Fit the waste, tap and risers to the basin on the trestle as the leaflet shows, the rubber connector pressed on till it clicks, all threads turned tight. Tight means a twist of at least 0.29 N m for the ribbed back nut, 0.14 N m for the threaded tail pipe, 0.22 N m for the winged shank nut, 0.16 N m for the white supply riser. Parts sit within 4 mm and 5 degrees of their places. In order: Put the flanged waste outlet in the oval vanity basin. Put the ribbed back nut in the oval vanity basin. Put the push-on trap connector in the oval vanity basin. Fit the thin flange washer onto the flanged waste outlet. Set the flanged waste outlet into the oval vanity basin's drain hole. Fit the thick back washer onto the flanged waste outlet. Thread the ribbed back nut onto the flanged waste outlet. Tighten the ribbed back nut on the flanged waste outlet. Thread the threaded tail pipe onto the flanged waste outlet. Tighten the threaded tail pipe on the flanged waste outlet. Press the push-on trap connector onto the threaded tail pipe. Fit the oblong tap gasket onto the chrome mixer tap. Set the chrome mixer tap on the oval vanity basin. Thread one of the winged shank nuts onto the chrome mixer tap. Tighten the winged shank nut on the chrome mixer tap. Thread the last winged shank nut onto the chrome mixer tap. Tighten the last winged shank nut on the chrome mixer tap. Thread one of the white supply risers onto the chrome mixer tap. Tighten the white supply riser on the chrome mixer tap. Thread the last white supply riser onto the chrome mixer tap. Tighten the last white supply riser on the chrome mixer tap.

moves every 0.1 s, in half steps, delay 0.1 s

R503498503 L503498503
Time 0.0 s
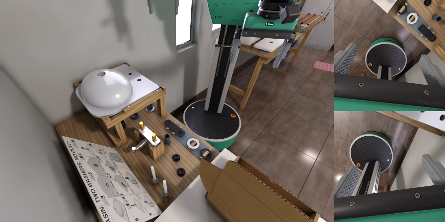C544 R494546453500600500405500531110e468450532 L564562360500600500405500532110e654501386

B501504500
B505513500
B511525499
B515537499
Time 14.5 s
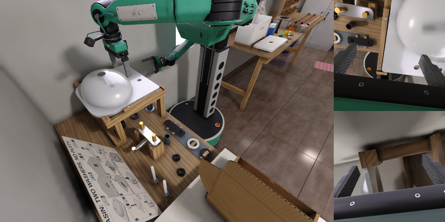C544 R447653524405512472511599505110e559616606 L448586399500600500435500576110e537525377

hold
hold
E504500
E524497
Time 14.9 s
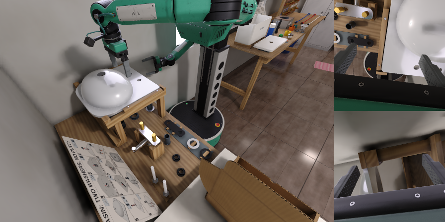C544 R447653524405512472511599505110e559616606 L448586399500600500435500576110e537525377

E554494
E582491
E594490
E586491
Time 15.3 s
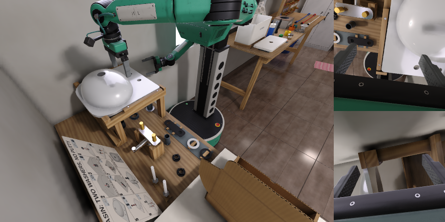C544 R447653524405512472511599505110e559616606 L448586399500600500435500576110e537525377

E559494
hold
hold
hold
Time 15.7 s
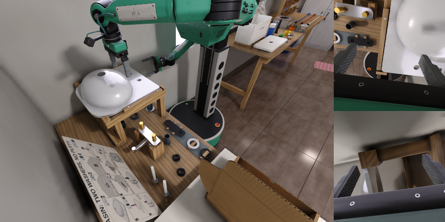C544 R447653524405512472511599505110e559616606 L448586399500600500435500576110e537525377

hold
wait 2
R507522469468506490466
R514546434434512480500
R519554411417514478500
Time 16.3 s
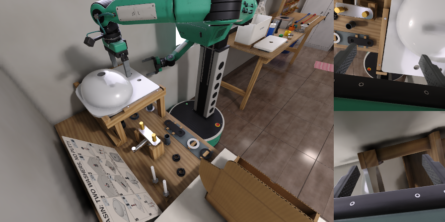C544 R448655521405512473514599495109e558618604 L448586400500600500435500576110e537525377

R524552400411514476500
R527542394410510477500
R531534393408508478500
R532526391413506480500
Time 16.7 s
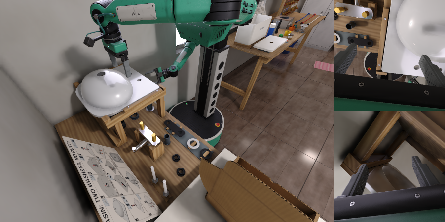C544 R453666500404511474526570434076e549631592 L447587399500600500435500576110e537525377

R532516394417504481500
R529508410427502485500
R524502430444500490500
R514500461470498494500
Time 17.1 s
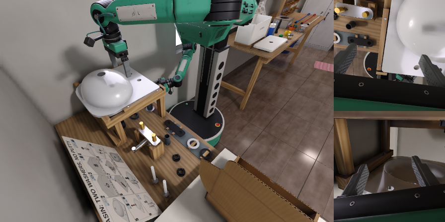C544 R459671477404507472529514405076e541639577 L448587399500600500435500576110e538525377

R504500490490498496500
R500498503499500499500
hold
R503500497501498499484
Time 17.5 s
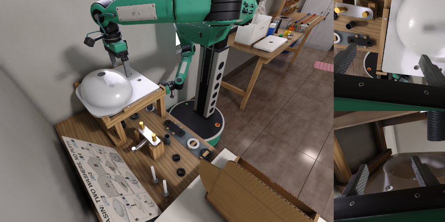C544 R461671471405506471529500404076e539641574 L448586399500600500435500576110e538525377

R510508477502488491500
R522516455505478483500
R529518442506472479500
R530518438508470480500
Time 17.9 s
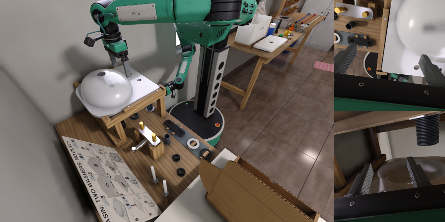C544 R463673466408513463538500407060e540640573 L448586399500600500435500576110e538525377

R527518446509472484500
R522516458508478491500
R515508475504486496500
hold
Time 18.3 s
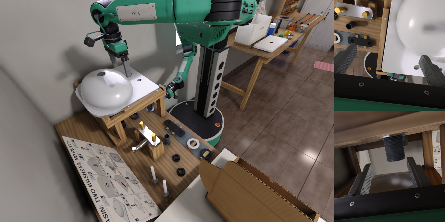C544 R469677454419526447555500417060e542640570 L448586399500600500435500576110e538525377

hold
hold
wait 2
R497500503
hold
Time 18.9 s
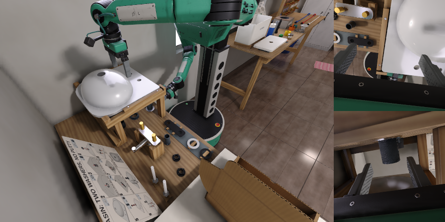C544 R470677453421527445557500418060e542640570 L448586399500600500435500576110e538525377

R500500503
hold
hold
R487504488
R471512476
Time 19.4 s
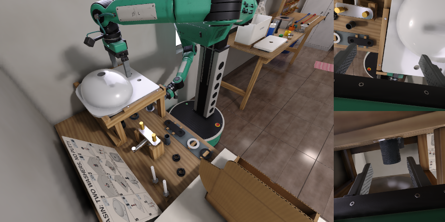C544 R469678453421527445557500418060e542640570 L448586399500600500435500576110e538525377

R462516470
R458516472
R464514477
R474510481
